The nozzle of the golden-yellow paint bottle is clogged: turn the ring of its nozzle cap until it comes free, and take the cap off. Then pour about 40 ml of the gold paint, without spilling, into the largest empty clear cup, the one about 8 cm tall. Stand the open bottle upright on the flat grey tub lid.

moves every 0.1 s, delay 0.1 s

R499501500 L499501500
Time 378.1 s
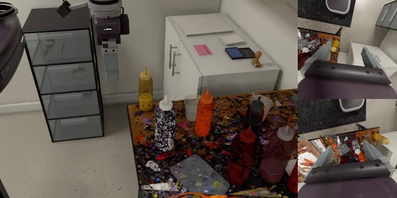C537 R478588397499600500485500599094e432482380 L456583478499600500485500599094e410476468

R499503500 L499503500
R500508500e499507500 L500508500e499507500
R500515500e499515499 L500515500e498515500
R499522500e499520500 L499522499e499521500
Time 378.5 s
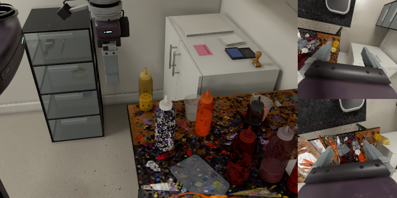C537 R478591397499600500485500599094e432483380 L456585478499600500485500599094e410477468

R499527500e502522501 L499527499e502522500
R500526499e502523500 L499526500e503522501
R500522499e500521500 L500522500e500520500
R499520500e499519500 L500520500e499520500
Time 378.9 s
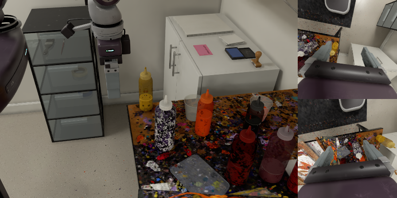C537 R478601397499600500485500599094e433493381 L456596478499600500485500599094e411487468

R499522500e499520500 L499522500e499520500
R499521500e499520500 L499521500e499520500
R499520500e499520500 L499520500e498520500
R499521500e499520500 L500521499e499520500
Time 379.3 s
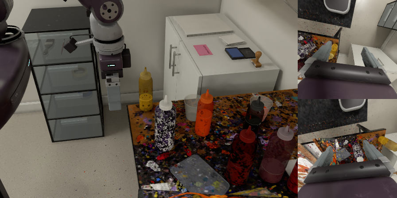C537 R478610397499600500485500599094e433502381 L456605478499600500485500599094e411496468

R499522500e499521500 L499522499e500521500
R500518500e497519499 L499518500e496519499
R500510499e496513498 L499510500e494514499
hold
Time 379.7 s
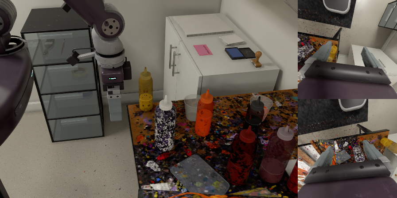C537 R478618397499600500485500599094e433511381 L456613478499600500485500599094e410505468

R499501500
hold
L500502500
hold
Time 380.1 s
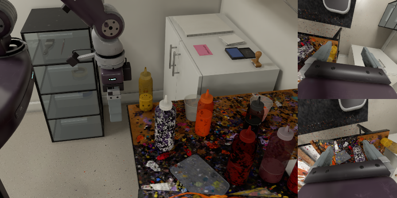C537 R478618397499600500485500599094e432512380 L456613478499600500485500599094e410506468

R500503502501499498500 L501501500500504500462
R501506507502497496500 L503502499500513499500
R503509514502495493500 L507503498500523499500
R504513520504492489500 L510504496500532500500
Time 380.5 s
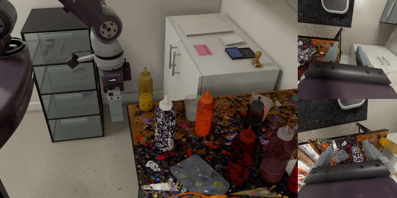C537 R478620399503600501482499598094e432512381 L458613478500600500498500600056e410506468

R505515524505491487500 L513505495500538500500
R505515525506491486500 L515505493500540499500
R505515525506491486500 L515505492501540499500
R505514525506491486500 L516505492501539500500
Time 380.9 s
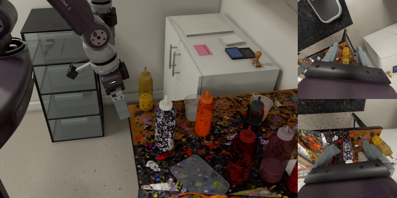C537 R481626409521597510469497595094e432514384 L464615476500600500552500585056e415508468

R505514526507491486500 L517504492500540500500
R505514527507492486500 L518504491500540499500
R503514528507492486500 L519504491500539499500
R503514528507492486500 L519504491500539500500
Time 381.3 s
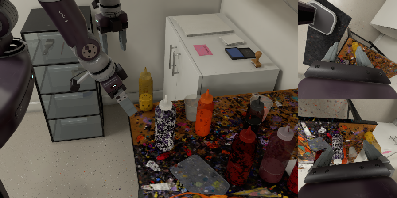C537 R483632420538590522457496590094e434518389 L472616472500600500591500540056e421511467

R504514528508492486500 L519503491500540500500
R504515527508492487500 L520503490500540499500
R503514527508493487500 L521503491500540499500
R503514528509493486500 L520504492500540499500
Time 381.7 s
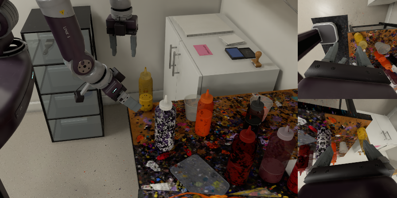C537 R485637432551578537446496584094e438526397 L480617468499600500598501481056e428515465

R503514527509493486500 L520505493500539499500
R503514527509493486500 L520507493500539499500
R503514528509493486500 L519509493500540500500
R502514528509494486500 L518512494500540500500
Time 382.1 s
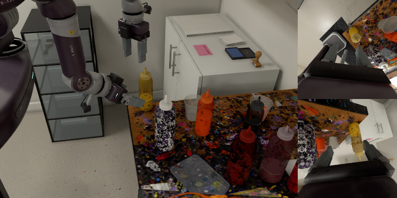C537 R487643444560561551437497578094e443538405 L489620465499600500570500429056e434519464

R502513525508494487500 L517513496500536499500
R501511520507495489500 L513513498500529499500
R500507514505497493500 L508510499500520499500
L502505499500509499500
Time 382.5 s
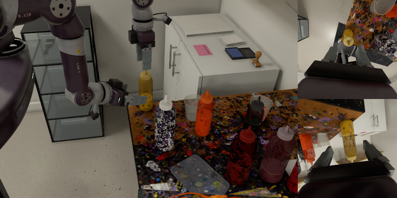C537 R488648454565544562431500573094e445553413 L496625464499600500528500404056e441525463

R499501501501499499500
hold
hold
L500501500
hold
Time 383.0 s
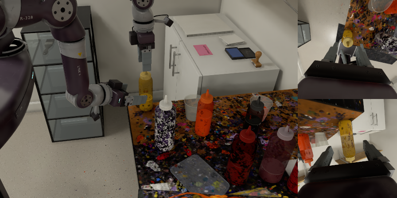C537 R488648455565542563430500572094e446556414 L497625464500600500524500403056e442526463

R499501500
hold
hold
R504503504500500500488 L499505499
R509505509 L500510499
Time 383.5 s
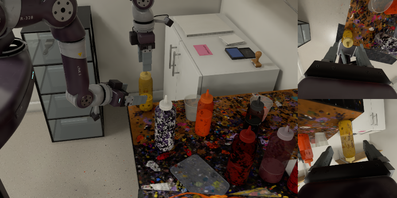C537 R488648455565542563430500572093e446556414 L497625464500600500524500403056e442526463

R513507513 L501514500
R516507515 L501516500
R515506514500501499500 L501515499
R512505512 L500513499
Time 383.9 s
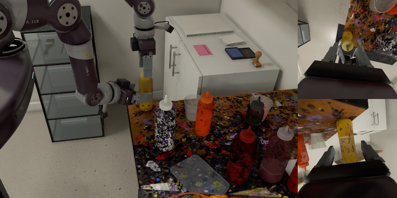C537 R494651462565542563431500572082e447559415 L497631464500600500524500403056e444529463

R509504510500500500500 L500510499
R506503507 L500507500
hold
hold
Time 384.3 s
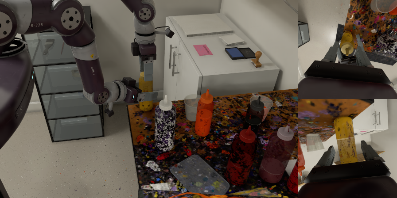C537 R498653466566542563431500572082e448562417 L498635464500600500524500403056e446532463

hold
L499501499
R500501500 L499501499
L498501498
L498501499
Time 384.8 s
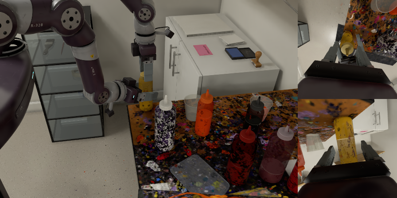C537 R498653466566542563431500572082e448562417 L498635463500600500524500403056e446532463

L499501499
hold
hold
R499500499500500500460 L499501500500500500460
R499500499500500500460 L499501500500500500460
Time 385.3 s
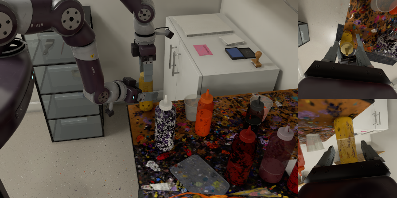C537 R498653466566542563431500572082e448562417 L498636463500600500524500403056e446532463

R499500500500500500460 L499500500500500500460
R499501500500500500460 L499500499500500500490
R499501500500500500490 L499500499501500500490
R499501500500500500490 L499500499501501500490
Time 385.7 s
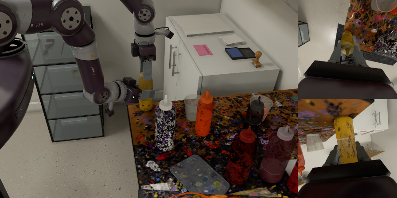C537 R498653465566542563431500572050e448562417 L498636463500600500524500403037e446532463

R499501500500500499490
L499500500500500500500
hold
hold
L500500499
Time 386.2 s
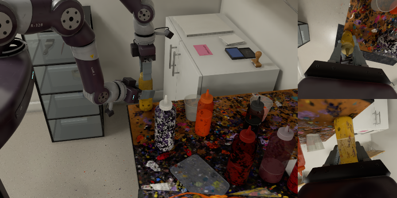C537 R498653465566542563431500573050e448562417 L497636463500600500524500403037e446532463

hold
hold
R499501500499501500500 L499500499500484500500
R499501500499503500500 L499500499500468500500
R500501499499506499500 L500500499500455500500
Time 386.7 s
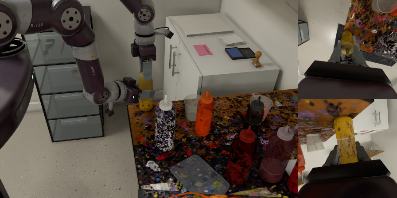C537 R498653465566542563431499573050e448562417 L497636463500600500526500403037e446532463

R500501499500507499500 L500500499499448500500
R499501500500506499500 L499500499499445500500
R498501500500506499500 L499500499499445500500
R499501499500506499500 L499500499499446500500
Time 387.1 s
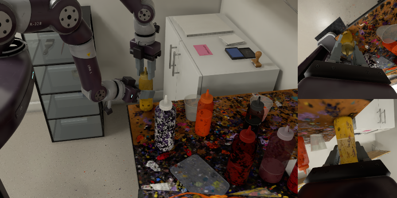C537 R499653465571542557438499578049e446562419 L498635463500600500587500450037e446532463

R499501499500505499500 L499500499499446500500
R499501500500505499500 L499500499499446500500
R499501500500506500500 L500500499499446500500
R499501500500506500500 L500500499499446500500
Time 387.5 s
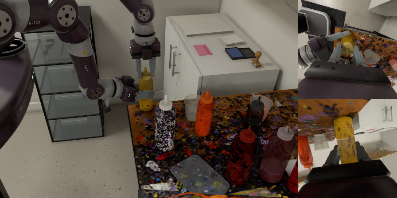C537 R499653465575542550444500583049e444562421 L497635463500600501596500528037e446532463

R498501499500506499500 L499500499499446500500
R498501499500506499500 L499500499499446500500
R498501499500505500500 L500500499499446500500
R499501499500505500500 L500500499499446499500
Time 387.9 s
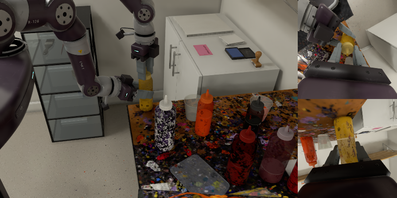C537 R499653465580542543453500588049e441562424 L497635463499600501545500589037e446532462

R499501499500506499500 L500500499499446499500
R499501499500506499500 L500499499499446499500
R499501499501506500500 L500500500499446499500
R499501499501506500500 L500500499499447499500
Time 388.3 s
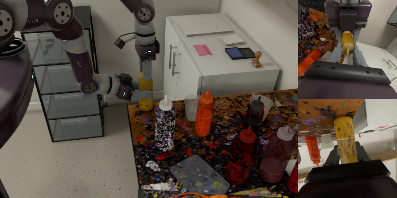C537 R499653464583542536460500592049e439563426 L497635463499600501466499594037e446532463

R498501499500506500500 L500500499499447499500
R498501499500505500500 L500500500499446499500
R499501499500505500500 L500500500499446499500
R499501499501506500500 L500500500500446499500
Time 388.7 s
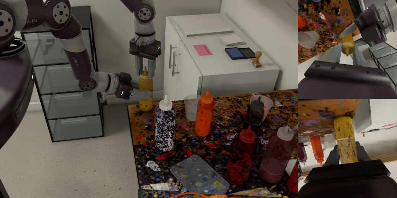C537 R499653464586542529468501595049e437563428 L497635463499600500409499541037e446532463

R498501498501506500500 L500500499500447499500
R499501498500506500500 L500500499500447499500
R499501498500506500500 L500499500500446499500
R499501499500506500500 L500499500500446499500
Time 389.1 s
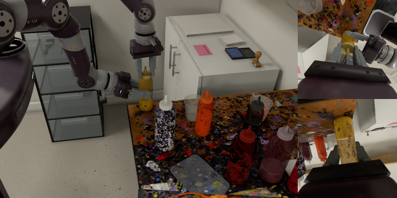C537 R499653464588542521476500597049e436564430 L497635463499600500407499462037e446532463

R499501498500506500500 L499500500500447499500
R499501498500505500500 L499500500500453499500
R499501499501504500500 L499499500501462499500
L500497500501478500500
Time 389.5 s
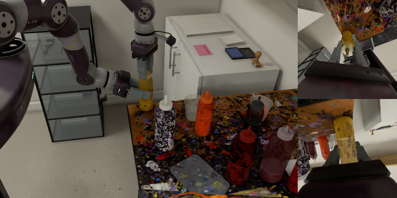C537 R499653464590542514485501599049e434565432 L497635463500600499460499408037e446532463

L499495500
R499501499500500500500 L499497500500499500500
hold
hold
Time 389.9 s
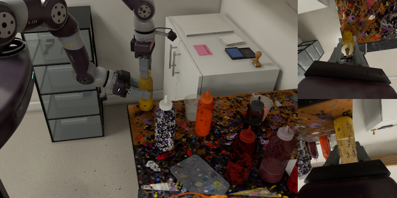C537 R499653464590542512486500599049e434565432 L497633463500600500479500402037e445531463

L499495499
L499489501
L499485508
L500484517
